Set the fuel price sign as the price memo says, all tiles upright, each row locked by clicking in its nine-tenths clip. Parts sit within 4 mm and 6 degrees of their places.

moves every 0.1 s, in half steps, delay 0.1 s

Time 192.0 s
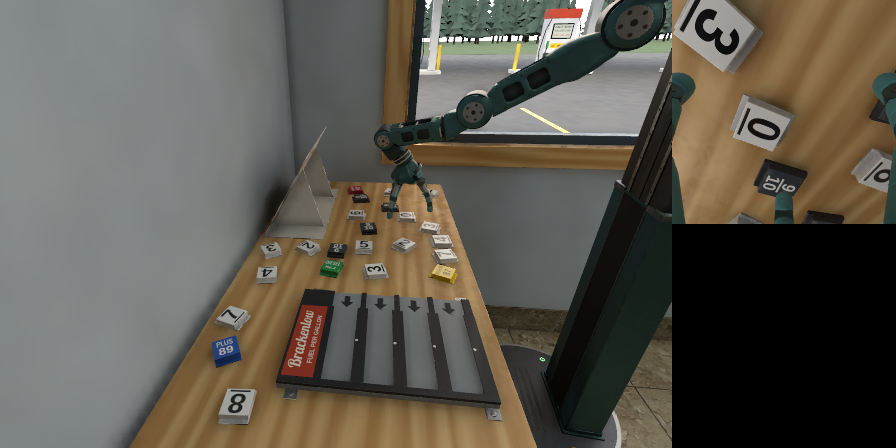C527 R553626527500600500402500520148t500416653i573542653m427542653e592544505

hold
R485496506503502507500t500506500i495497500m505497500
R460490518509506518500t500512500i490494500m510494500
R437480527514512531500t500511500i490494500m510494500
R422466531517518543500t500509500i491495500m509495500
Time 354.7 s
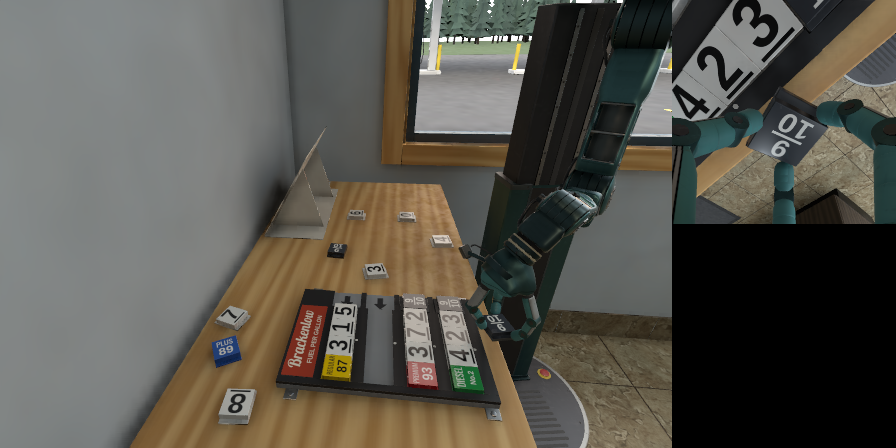C527 R575625389500600500599500514055t500472650i534519653m465520653e637578439

B533499448
B536498442
B540498436
B543497432
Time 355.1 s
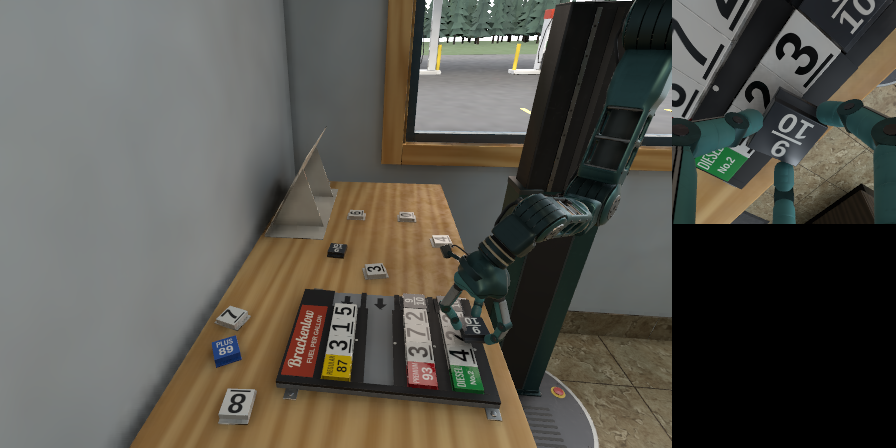C527 R559625388500600500600500496055t500472650i534519653m465520653e628578423

B545497428
B548497425
R498500501 B549496423
B551496419
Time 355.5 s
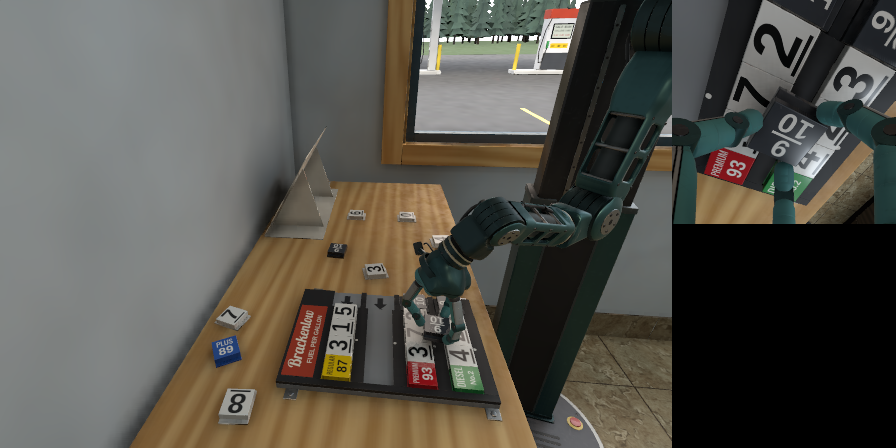C527 R541625390500600500597500474055t500472650i534519653m465520653e616578409

B552496419
B552496419
B552496418
B551496420
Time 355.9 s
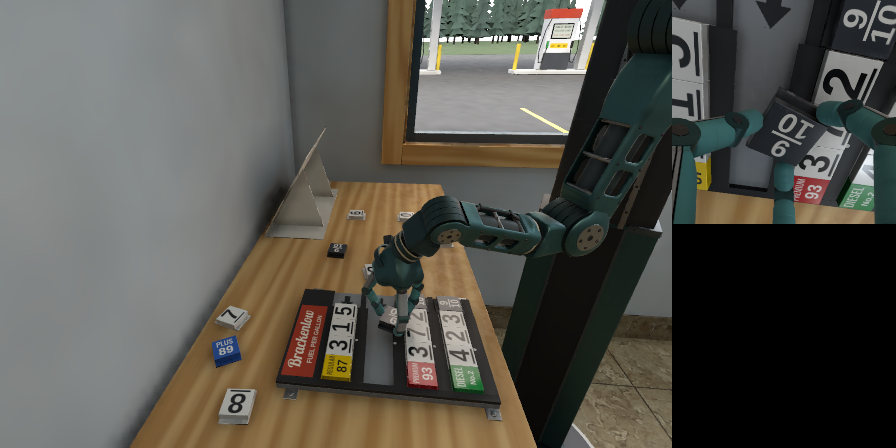C527 R521625397500600500587500450055t500472650i534519653m465520653e598578397

B550496421
B549496423
B548496425
B546496429
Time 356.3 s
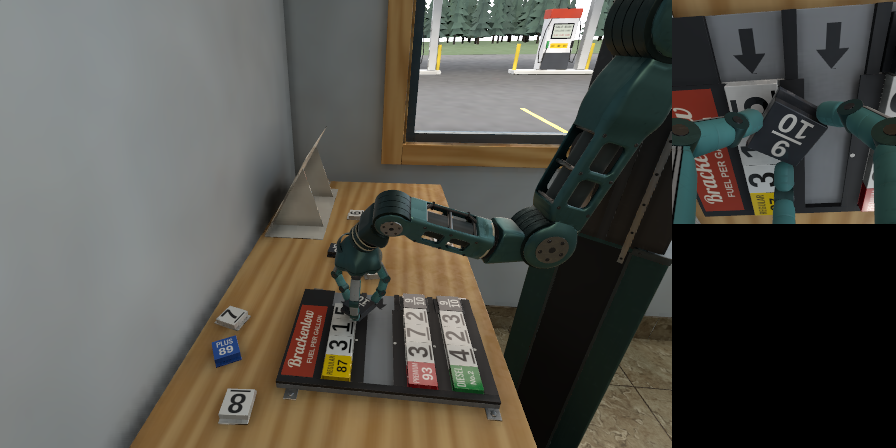C527 R504625409500600500572500431055t500472650i534519653m465520653e580578390

B543497434
B540497439
B537497442
B534498448
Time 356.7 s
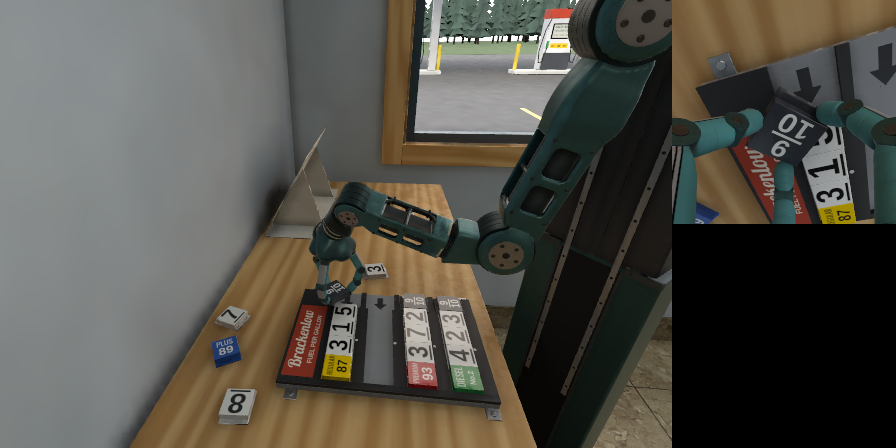C527 R493625421500600500556500417055t500472650i534519653m465520653e563578387

B530498455
R501500498 B526498461
B521498467
B516499476
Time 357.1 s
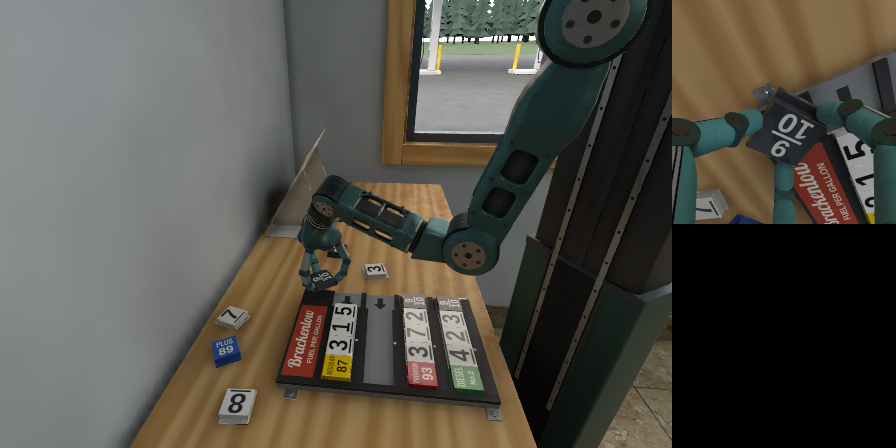C527 R486625431500600500544500410055t500472650i534519653m465520653e552578387

B512499482
B508499488
B503499493
hold
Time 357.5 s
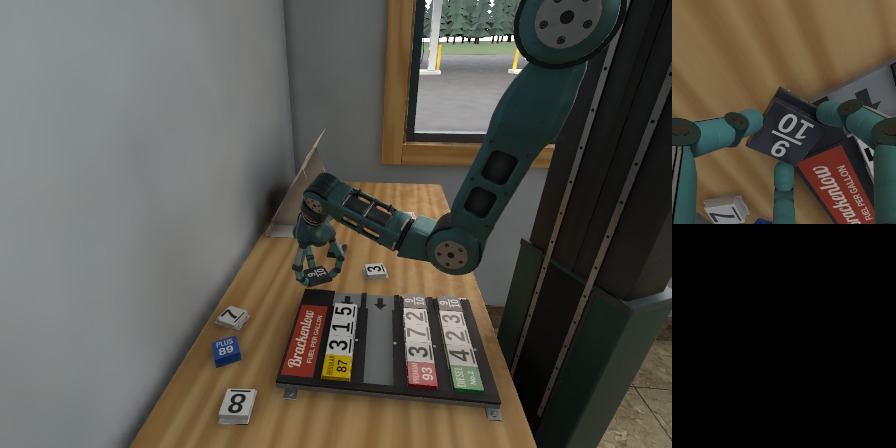C527 R484625434500600500540500408055t500472650i534519653m465520653e549578387

hold
R522498489500516500500 B500500500
R544500473500536500500
R566504458500552500500
